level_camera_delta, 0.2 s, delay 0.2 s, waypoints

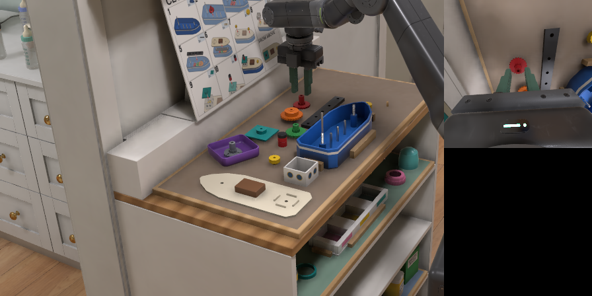R 146 792 1793, 0 100 0, 82 0 -57, 28. Base. Camera 857, -4 47 88, 100 8 0

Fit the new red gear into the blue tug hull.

R500520500500500500500 B500500500
